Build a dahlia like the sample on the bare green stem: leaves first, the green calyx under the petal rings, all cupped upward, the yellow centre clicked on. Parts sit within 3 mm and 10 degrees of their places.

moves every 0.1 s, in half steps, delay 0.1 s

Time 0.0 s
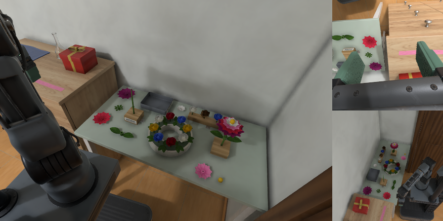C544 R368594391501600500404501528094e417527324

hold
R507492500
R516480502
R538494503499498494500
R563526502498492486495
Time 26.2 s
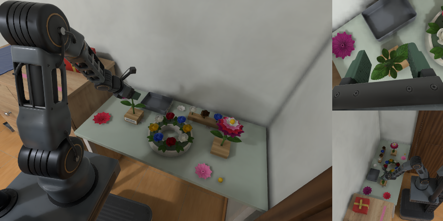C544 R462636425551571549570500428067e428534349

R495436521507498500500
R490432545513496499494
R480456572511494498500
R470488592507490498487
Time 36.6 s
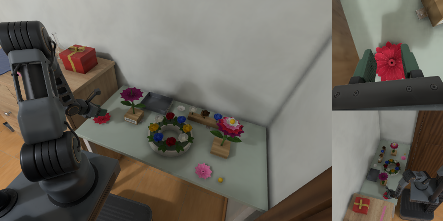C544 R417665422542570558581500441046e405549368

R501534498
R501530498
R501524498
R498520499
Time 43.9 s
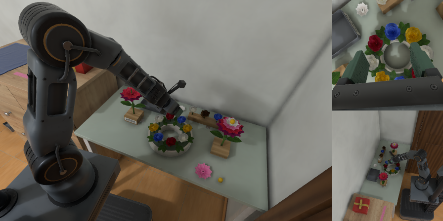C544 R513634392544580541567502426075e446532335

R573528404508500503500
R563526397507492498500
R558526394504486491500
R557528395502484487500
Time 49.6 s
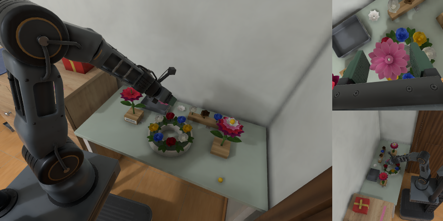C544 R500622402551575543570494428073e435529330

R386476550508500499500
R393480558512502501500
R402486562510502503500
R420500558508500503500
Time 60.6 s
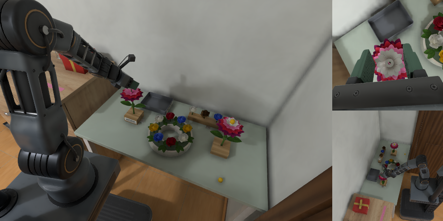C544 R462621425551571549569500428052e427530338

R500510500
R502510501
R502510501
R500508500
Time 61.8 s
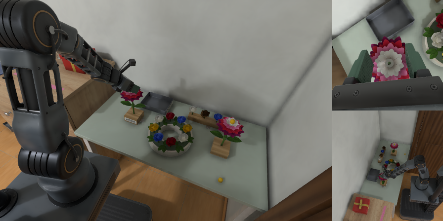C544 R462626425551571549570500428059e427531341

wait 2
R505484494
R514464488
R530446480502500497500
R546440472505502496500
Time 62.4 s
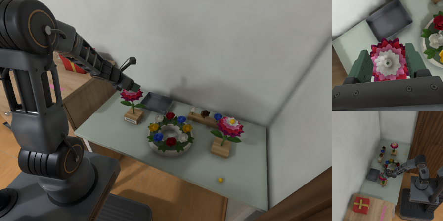C544 R463623424551571549570500428059e427530338

R565458456501504498500
R581488443494506498497
R587514442491506498500
R585530441488506499500
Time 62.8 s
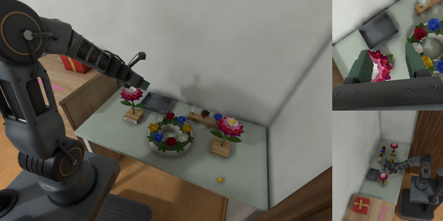C544 R477614414553570548568499426059e427527327

R584540443486506502495
R584544450488504506496
R586544454492504507500
R587544452494506508500
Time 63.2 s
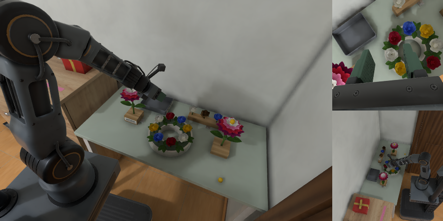C544 R496622402553575540565494424053e433528330

R585542451497508508500
R585540451501508508496
R583538447506510509500
R581536440506512509500
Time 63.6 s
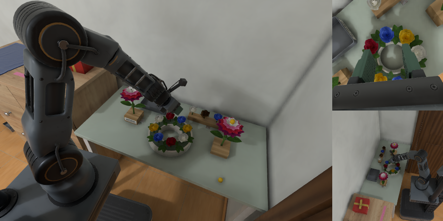C544 R512631393550579536562496422049e445532335

R576534434507510508500
R569534429508506506497
R561534423506502505500
R555536419506500502500
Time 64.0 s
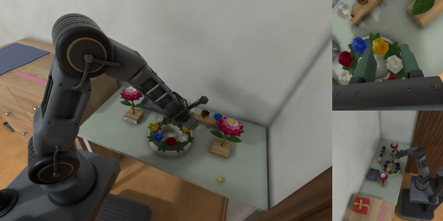C544 R530639379547580537557504418046e458536333

R550536415506496499500
R547536413502490497500
R548536414500488493500
R552536416501486488500
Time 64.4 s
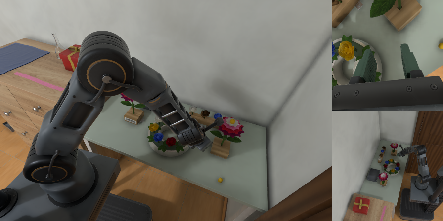C544 R543648358545579542559509420046e469542326

R560538422502488487500
R566538430502490484500
R561538443501492486500
R552538456498494489500
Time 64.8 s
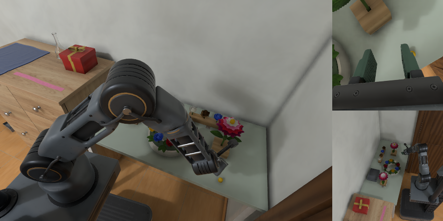C544 R554656343547574547567505426046e481552317

R535534473
R517526487500500497500
R506512495
hold
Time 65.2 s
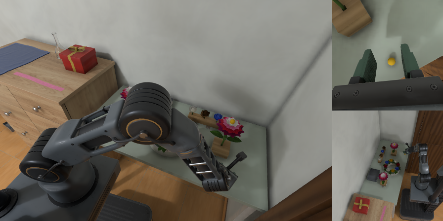C544 R563664334551571549570500428046e488560313

hold
R499500502
R499504502500500500481
R499516502
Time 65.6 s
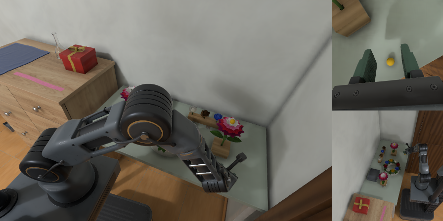C544 R564665334551571549570500428046e488561313

R499526502
R500530500
R500528500
R499526502
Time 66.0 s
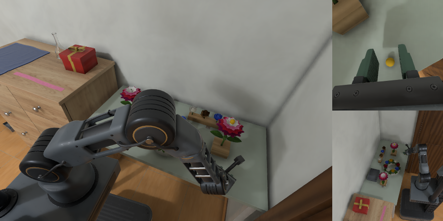C544 R564670334551571549570500428033e490564313

R499520502
R500518500
R501514498
R500508500
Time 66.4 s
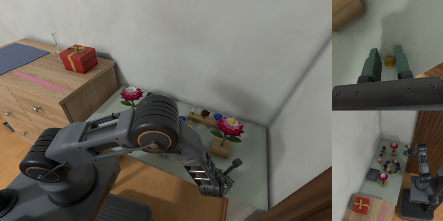C544 R563675334551571549570500428027e492567313

hold
R500500500
R500500500500500500473
hold
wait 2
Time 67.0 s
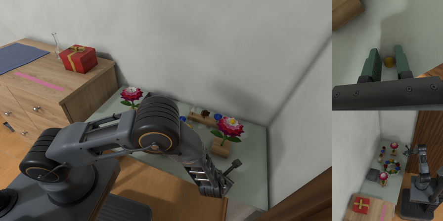C544 R563675334551571549570500428027e493568313

hold
hold
hold
hold
R494484505
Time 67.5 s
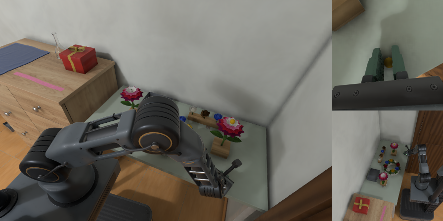C544 R563675334551571549570500428017e493568313

R487466511
R480446517
R471428526
R463414537500504503500
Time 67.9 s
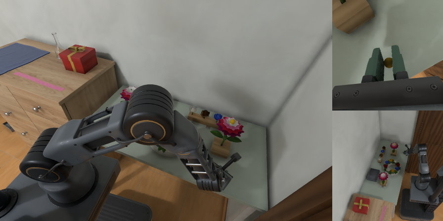C544 R560666337551571549569500428017e489562314

R456408547501510506500
R450416565500514510500
R445428581501516513500
R443448595501516513500
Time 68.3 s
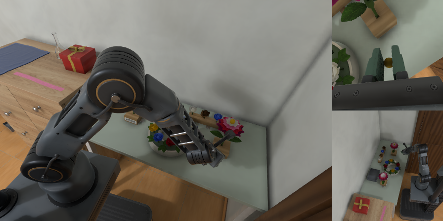C544 R550647349551573545563503422017e474545320

R442462599499514512500
R438470601497508508500
R432474599495502504500
R424478593492496501500
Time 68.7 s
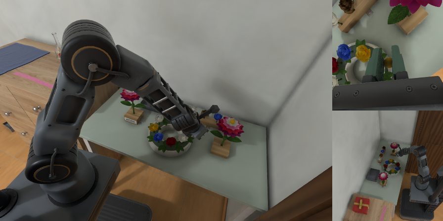C544 R537639371550578539556505417017e461537330

R416478584490492497500
R411476574488490496500
R408478564491488496500
R401476557492488494500
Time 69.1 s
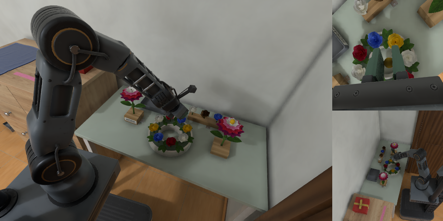C544 R521634387550579535559498419017e448533335

R397472553495490494500
R392468552500492493500
R393466551505494494500
R397464556509496494500
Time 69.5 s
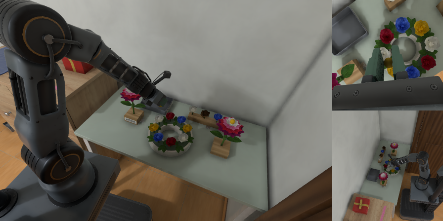C544 R495626401552577536565492425017e436529333

R399462563512496497500
R405466569514494498500
R411472571514494501500
R425490564510494503500
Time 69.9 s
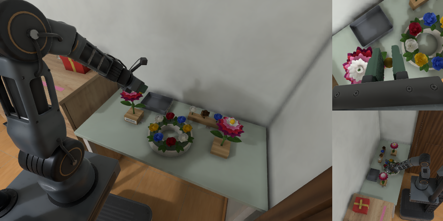C544 R476619413553572544567496426017e428528330

R442510549
R464520533502496501500
R483522517
R494514505
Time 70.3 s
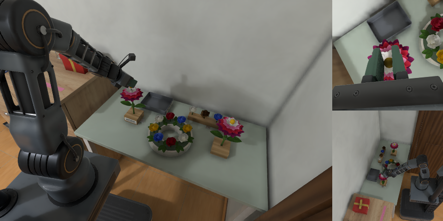C544 R462621424551571549569500428017e426529336

hold
R500502500
hold
hold
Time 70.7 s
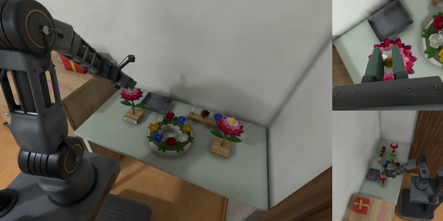C544 R462622425551571549570500428017e427530338

R500502500
R500506500
R500508500
R500508500
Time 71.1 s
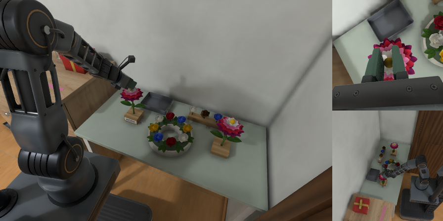C544 R462623425551571549570500428017e427530338

R501508498
R500508500
R502504501
hold
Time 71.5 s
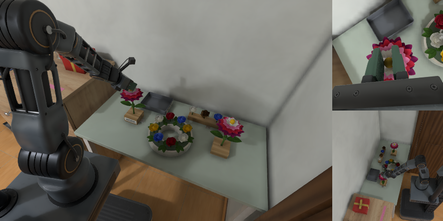C544 R462625425551571549570500428017e427530340

hold
hold
R500504500
R500510500
R500514500
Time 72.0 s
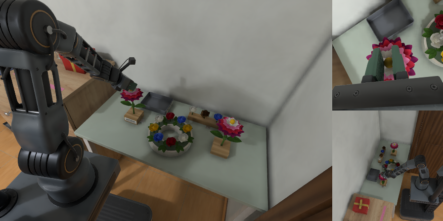C544 R462625425551571549570500428017e427530340

R500518500
R500522500
R502526501
hold
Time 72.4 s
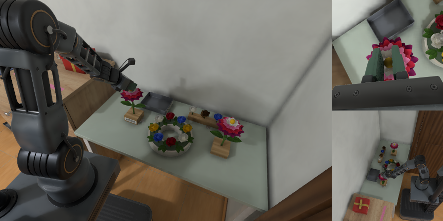C544 R462625425551570550570500428017e427530341

hold
hold
R500510497
R500502497497500500510
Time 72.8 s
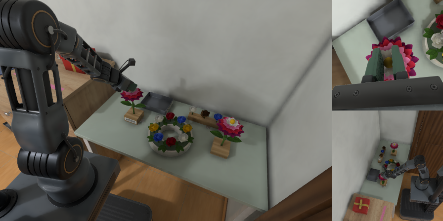C544 R462626425551570550569500428017e427531341

R500500500499500502505
R500500500499500502500
hold
R500500500
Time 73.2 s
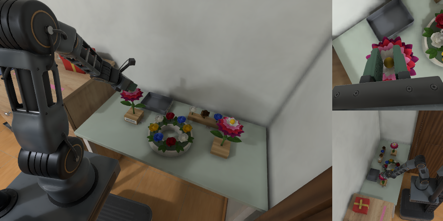C544 R462625425551571549569500428022e427531340

R500484500
R498464499500500500540
R496448495500500500540
R493442492500500500540
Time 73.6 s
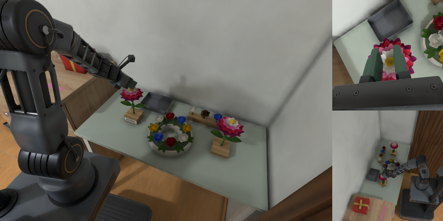C544 R462620424551571549569500428022e427530338

R488438489500500500540
R485434487500500500540
R483436485500500500540
R483442485500500500540
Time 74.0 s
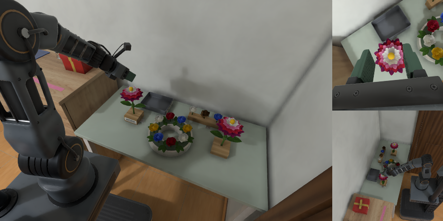C544 R459608422551571549569500428052e425527327

R488454489500500500533
R493470492
R498486496
R498496499
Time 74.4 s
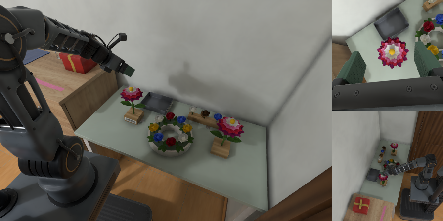C544 R457597420551570549570500428092e424527318

hold
hold
hold
hold
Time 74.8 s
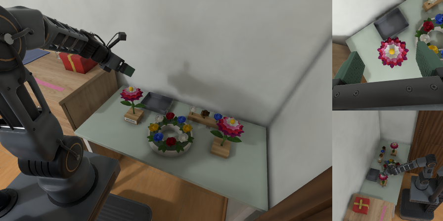C544 R456597420551570549569500428094e423527318

hold
hold
hold
hold
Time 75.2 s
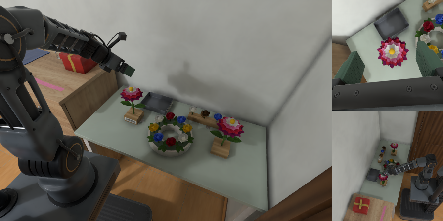C544 R456597420551570549569500428094e423527318

done
